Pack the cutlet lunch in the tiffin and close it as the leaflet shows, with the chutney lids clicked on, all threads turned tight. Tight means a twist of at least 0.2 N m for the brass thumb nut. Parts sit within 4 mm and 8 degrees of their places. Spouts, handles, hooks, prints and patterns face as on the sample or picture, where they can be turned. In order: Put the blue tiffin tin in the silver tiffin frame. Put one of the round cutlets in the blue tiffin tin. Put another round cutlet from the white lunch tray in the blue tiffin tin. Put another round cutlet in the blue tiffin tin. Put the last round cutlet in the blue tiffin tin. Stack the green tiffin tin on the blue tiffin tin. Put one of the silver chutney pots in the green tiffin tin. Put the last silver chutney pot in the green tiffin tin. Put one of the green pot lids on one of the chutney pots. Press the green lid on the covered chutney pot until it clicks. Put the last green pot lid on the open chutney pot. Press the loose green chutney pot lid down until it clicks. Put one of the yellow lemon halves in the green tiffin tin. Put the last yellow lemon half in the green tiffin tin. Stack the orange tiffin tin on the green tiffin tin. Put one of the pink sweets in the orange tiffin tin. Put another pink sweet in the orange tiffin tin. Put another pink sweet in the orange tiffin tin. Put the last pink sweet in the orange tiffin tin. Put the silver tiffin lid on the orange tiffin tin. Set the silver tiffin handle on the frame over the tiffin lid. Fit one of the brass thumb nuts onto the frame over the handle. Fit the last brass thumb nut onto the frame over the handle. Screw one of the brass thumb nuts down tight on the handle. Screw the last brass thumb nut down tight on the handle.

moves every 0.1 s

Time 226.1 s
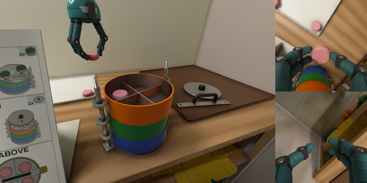C531 R609530270500600500413500550030t500476645i512523646m488523647e624461197 L462521342495600506567499575035t500527645i512474646m488474647e406438299 E524530

L540499463498527503500
L538500462498527502500
L536500460497527502500
L534499458497527503500e525492504
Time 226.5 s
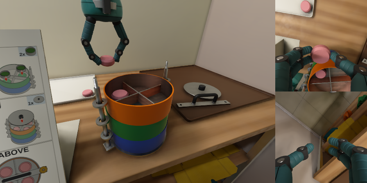C531 R609530270500600500413500550030t500476645i512523646m488523647e624461197 L480521323492600505593505537035t500527645i512474646m488474647e415436302 E524530

L532499456497527503500e527491503
L530499455497527502500e526493503
L527501453496526502500
L525502455496526502500
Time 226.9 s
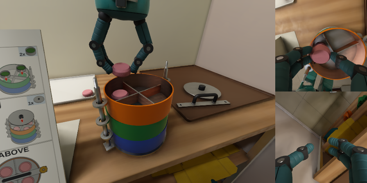C531 R609530270500600500413500550030t500476645i512523646m488523647e624461197 L492520303490599504599510497035t500527645i512474646m488474647e427433303 E524530

L524502458497526502500
L517507469497521502500
L509510483497514501500
L503507494498507500500
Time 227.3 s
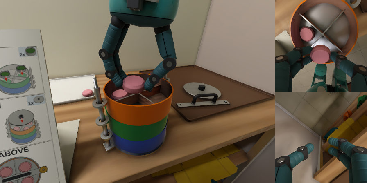C531 R609530270500600500413500550030t500476645i512523646m488523647e623461197 L498523292489599503595511470035t500527645i512474646m488474647e438434305 E524530

hold
L500500500
hold
L500501500
L500506498
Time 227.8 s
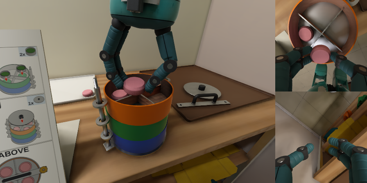C531 R609530270500600500413500550030t500476645i512523646m488523647e624461197 L498523292489599503594511469035t500527645i512474646m488474647e438434305 E524530

L500512497500500501500
L500514497
L500513498e506504501
L500511498e505503501
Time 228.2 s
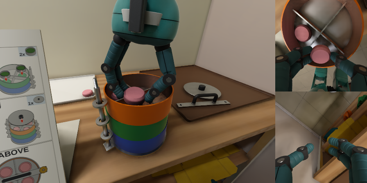C531 R609530270500600500413500550030t500476645i512523646m488523647e624461197 L498528291488599503594512469035t500527645i512474646m488474647e441437306 E524530

L500509499e503503501
hold
Lt500493498i500505499m500505498
Lt500498500i500502500m500502500
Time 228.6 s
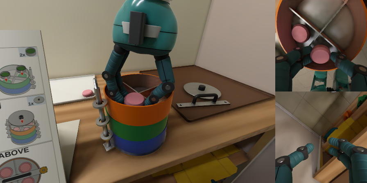C531 R609530270500600500413500550030t500476645i512523646m488523647e623461197 L498531290488599503594512469035t500527645i512474646m488474647e441438306 E524530

Lt500501500i500499500m500499500
L500500500t500502500i500498500m500498500
Lt500503500i500497500m500497500
hold
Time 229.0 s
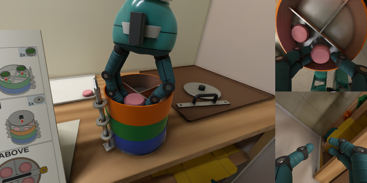C531 R609530270500600500413500550030t500476645i512523646m488523647e623461197 L498532290488599503594512469039t500529646i512473647m488472647e441438306 E524530

Lm500498500
hold
hold
L500497500
L500495500
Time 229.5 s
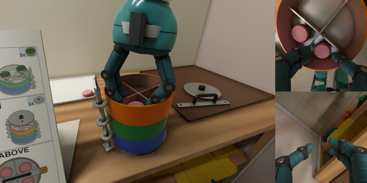C531 R609530270500600500413500550030t500476645i512523646m488523647e623461197 L498531290488599503594512469043t500530646i512471647m488470647e441438306 E524530

L500496500
hold
hold
L500490502499501500500
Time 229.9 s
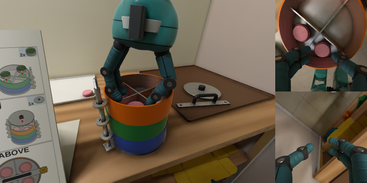C531 R609530270500600500413500550030t500476645i512523646m488523647e623461197 L498530290488599503594512469043t500530646i512471647m488470647e441437306 E524530

L500479504499503500500
L494470509499505499500
L487468515499507498500t500501500i500499500m500499500
L477480526499508498500
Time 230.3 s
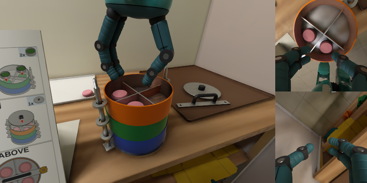C531 R609530270500600500413500550030t500476645i512523646m488523647e623461197 L496519294490599502592510463043t500531646i512471647m488470647e433433304 E524530

L469495534499508499500e461503496
L465505537499507499500i500499500e462508496
L465509537499507499500e464510495
L465510537499507499500
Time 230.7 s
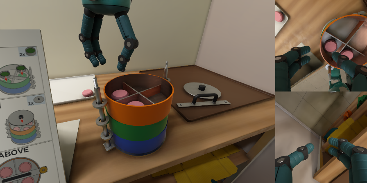C531 R609530270500600500413500550030t500476645i512523646m488523647e624461197 L482519309492600501588507452044t500531646i512470647m488469647e416436302 E524530

L466509537500507499500
L465511536500507499500
L466510537500507499500
L466509537500507499500
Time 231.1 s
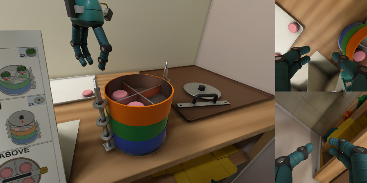C531 R609530270500600500413500550030t500476645i512523646m488523647e623461197 L468524325495600501582505443045t500531646i512470647m488469647e404441299 E524530

L466510537500507498500e485507495
L466514536500507498500
L468517534500508499500
L473524529500508499500
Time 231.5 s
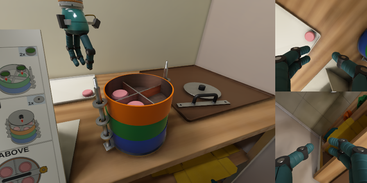C531 R609530270500600500413500550030t500476645i512523646m488523647e624461197 L453529341497600500576502435045t500531646i512470647m488469647e399445298 E524530

L480532522500508499500
L487538514500507499500
L492538508500506499500
L497531503500505499500
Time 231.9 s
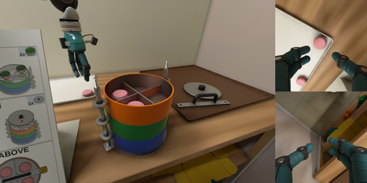C531 R609530270500600500413500550030t500476645i512523646m488523647e624461197 L447544348499600499569500427045t500531646i512470647m488469647e400453301 E524530

L500523501501503499500
L501512500
L500504500
L500500500500500500500
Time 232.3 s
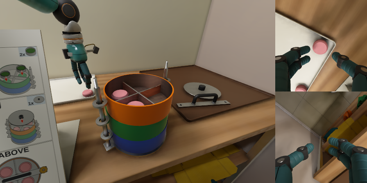C531 R609530270500600500413500550030t500476645i512523646m488523647e624461197 L447551348500600500567500425045t500531646i512470647m488469647e400456302 E524530

hold
L500501500
L499507500500496500500e504500502
L499515501500493500500
L500518501500494500500
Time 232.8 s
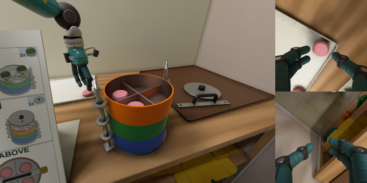C531 R609530270500600500413500550030t500476645i512523646m488523647e623461197 L447554348500600500570500429045t500531646i512470647m488469647e402457302 E524530

L500519500500496500500
L500516500
L500514500
L500509500
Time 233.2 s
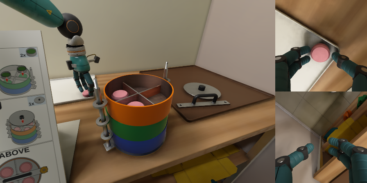C531 R609530270500600500413500550030t500476645i512523646m488523647e623461197 L447560349500600500573500431044t500530645i512470647m488469647e403460304 E524530

Lt500496500i500504500m500505500
Li500505500
Lt500496501i500505500m500505500
Lt500502501i500502500m500501500
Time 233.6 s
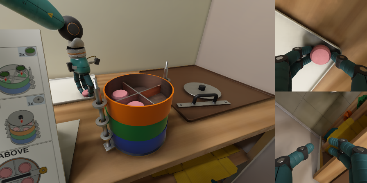C531 R609530270500600500413500550030t500476645i512523646m488523647e624461197 L447562348500600500573500431038t500528645i512473647m488473647e404461304 E524530

Lt500497499m500502499
L500500500t500493498i500504499m500505499
Lt500492498i500505499
Lm500505499
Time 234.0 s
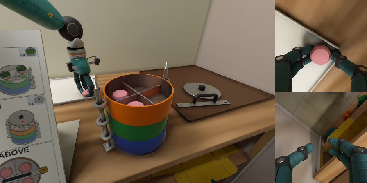C531 R609530270500600500413500550030t500476645i512523646m488523647e623461197 L447562348500600500573500431036t500526645i512473647m488473647e404461304 E524530

Lt500492498i500506498m500507498
Li500507498
hold
L500498500
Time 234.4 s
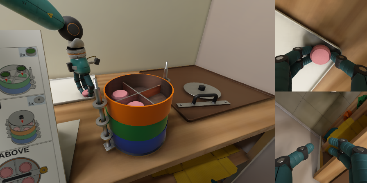C531 R609530270500600500413500550030t500476645i512523646m488523647e623461197 L446562348500600500573500431035t500526645i512474646m488474646e404461304 E524530

L500491500500499500500t500491498
L501481500500497501500
L502471499501495501500
L504463497501493501500
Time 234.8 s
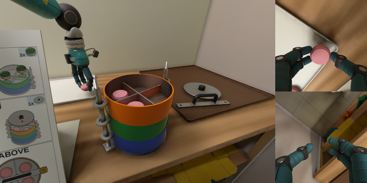C531 R609530270500600500413500550030t500476645i512523646m488523647e623461197 L447552348499600501577502436035t500526645i512474646m488474646e402457303 E524530

L510458492501491502500
L519457487502490502500e501476495
L528462482502490502500e507477498
L534468478502490502500
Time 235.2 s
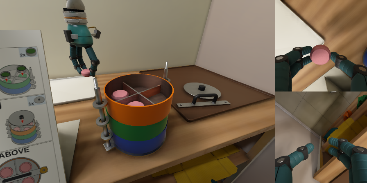C531 R609530270500600500413500550030t500476645i512523646m488523647e623461197 L456535342496600504585506448035t500526645i512474646m488474646e402447300 E524530

L538475475501490502500
L540478473501491502500
L541480473502491502500
L542480473502491501500e528485505
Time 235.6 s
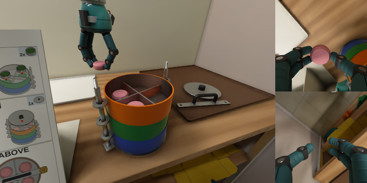C531 R609530270500600500413500550030t500476645i512523646m488523647e624461197 L471526332492600506590509458035t500526645i512474646m488474646e410442302 E524530

L541480473502491501500e531484504
L540480473502491501500e533485503
L541482473502490501500e536487503
L541485473502490501500e538488502
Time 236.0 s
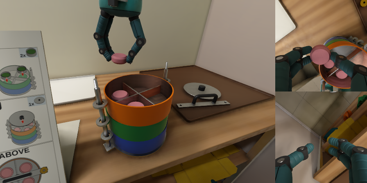C531 R609530270500600500413500550030t500476645i512523646m488523647e623461197 L490517319489599509596513474035t500526645i512474646m488474646e425435304 E524530

L538497475503489501500e540493502
L532510479503489501500
L519518487502491501500
L507519495501494500500
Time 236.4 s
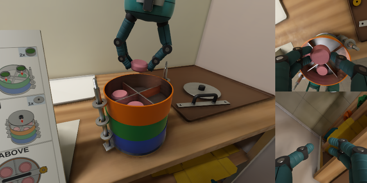C531 R609530270500600500413500550030t500476645i512523646m488523647e623461197 L501522311486598511598515488035t500526645i512474646m488474646e440434305 E524530

L501512500
hold
L500500500500500500500
hold
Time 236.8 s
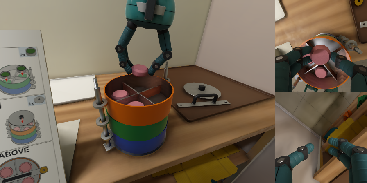C531 R609530270500600500413500550030t500476645i512523646m488523647e623461197 L502524311486598511598515489035t500526645i512474646m488474646e441436305 E524530

L500501500
L501506501
L501512502500500501500
L501514502
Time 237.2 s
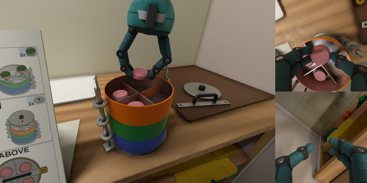C531 R609530270500600500413500550030t500476645i512523646m488523647e624461197 L502527311485598511598516489035t500526645i512474646m488474646e442437306 E524530

L501514502
L501511502501500500500
L500508501
L500505500
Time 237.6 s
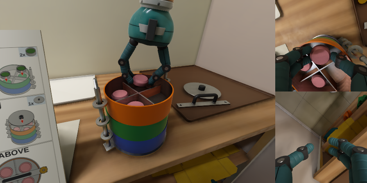C531 R609530270500600500413500550030t500476645i512523646m488523647e624461197 L502531312485598511598516490035t500526645i512474646m488474646e444440306 E524530

Lt500493498i500505499m500505499
Lt500498500i500502500m500502500
Lt500501500i500499500m500499500
Lt500502500i500498500m500498500
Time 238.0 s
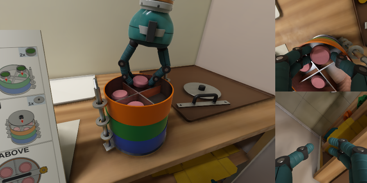C531 R609530270500600500413500550030t500476645i512523646m488523647e623461197 L502532312485598511598516489038t500528646i512473647m488473647e444440307 E524530

Lt500503500i500497500m500497500
hold
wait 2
Lt500501500
L500497500
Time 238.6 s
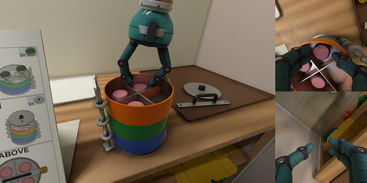C531 R609530270500600500413500550030t500476645i512523646m488523647e623461197 L502532312485598511598516489043t500530646i512470647m488471647e444440307 E524530

L500495500
L500496500
hold
hold
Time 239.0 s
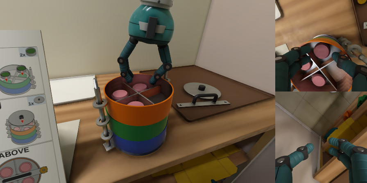C531 R609530270500600500413500550030t500476645i512523646m488523647e623461197 L502530312485598511598516489043t500531646i512470647m488471647e443440306 E524530

L499489498499499500500
L497477497t500502500i500498500m500497500
L489470499499499498500e481481493
L477470502499498498500t500502500i500498500m500498500
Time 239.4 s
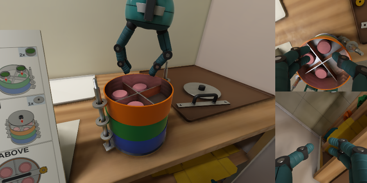C531 R609530270500600500413500550030t500476645i512523646m488523647e623461197 L500522311486599510598515490046t500532646i512469647m488469647e439435305 E524530

L463483507499498498500
L453499510498498498500
L448510511498498498500
L448512511499498498500
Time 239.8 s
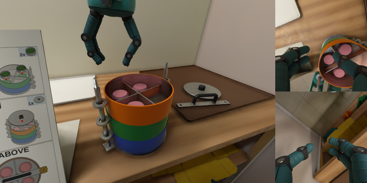C531 R609530270500600500413500550030t500476645i512523646m488523647e624461197 L482519315489599508599511493047t500533646i512468647m488468647e419434302 E524530

L449512511499498498500
L449512511e455507483
L448513511499499499500e458506480
L449512511499498499500
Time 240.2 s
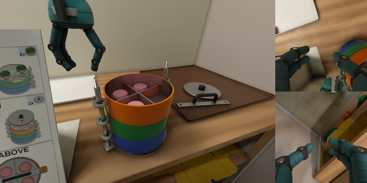C531 R609530270500600500413500550030t500476645i512523646m488523647e624461197 L460524320492599506600508495047t500533646i512468647m488468647e398438295 E524530

L449512511499498498500
L449512511499498498500
L449512511499499499500
L448512510499499499500
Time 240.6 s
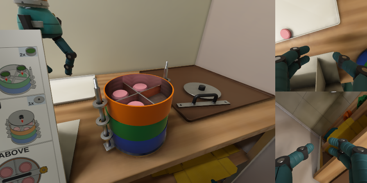C531 R609530270500600500413500550030t500476645i512523646m488523647e624461197 L438530325495600504600505498047t500533646i512468647m488468647e383443285 E524530

L448512510499498499500
L450512511499498498500
L451515511499498498500
L452519510499498499500
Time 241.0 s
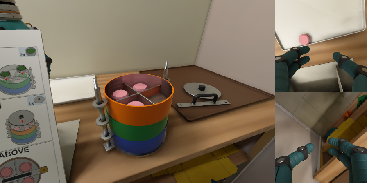C531 R609530270500600500413500550030t500476645i512523646m488523647e624461197 L416535330497600502600502500047t500533646i512468647m488468647e374446276 E524530

L461526509499498499500
L471531507499499498500
L483529504499499499500
L494522501e507502509
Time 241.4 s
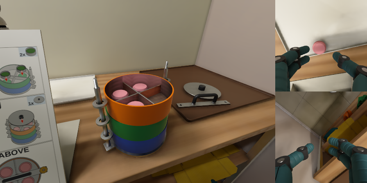C531 R609530270500600500413500550030t500476645i512523646m488523647e624461197 L403547333500600500600500503047t500533646i512468647m488468647e374449277 E524530

L499512500
hold
hold
hold
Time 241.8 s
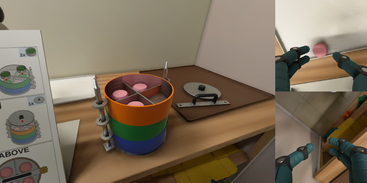C531 R609530270500600500413500550030t500476645i512523646m488523647e623461197 L402551333499600500600501503047t500533646i512468647m488468647e375449278 E524530

L500507496
L499515492
L499519492
L500518496
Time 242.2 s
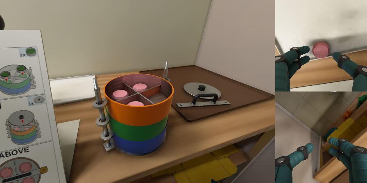C531 R609530270500600500413500550030t500476645i512523646m488523647e623461197 L402557330499600500600501503047t500533646i512468647m488468647e375450279 E524530

L500517499
L500514500
L500508500
L500503500
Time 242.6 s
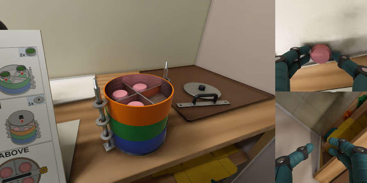C531 R609530270500600500413500550030t500476645i512523646m488523647e623461197 L402562330500600500600500503047t500533646i512468647m488468647e377452282 E524530

hold
Lt500496500i500504500m500504500
Lt500495500i500505500m500505500
Lt500495500i500505500m500505500
Lt500495500i500505500m500505500
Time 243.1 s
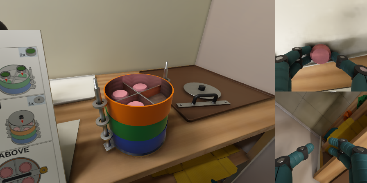C531 R609530270500600500413500550030t500476645i512523646m488523647e623461197 L402562330500600500600500503039t500529646i512472647m488473647e377452282 E524530

Lt500495500i500505500m500505500
Lt500500499i500501500m500505500
Lt500497499i500502499m500501499
Lt500493498i500505499m500503499
Lt500490498i500506499m500504499
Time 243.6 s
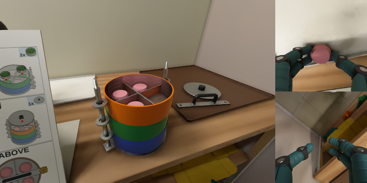C531 R609530270500600500413500550030t500476645i512523646m488523647e623461197 L402562330500600500600500503037t500528645i512473647m488474647e377452282 E524530

Lt500493498i500505499m500504499
hold
Li500506499m500505499
hold
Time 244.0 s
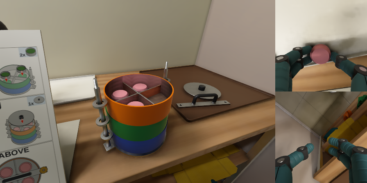C531 R609530270500600500413500550030t500476645i512523646m488523647e623461197 L402562330500600500600500503036t500527645i512473647m488474647e377452282 E524530

Li500506498
Lt500493499
Li500506498
hold
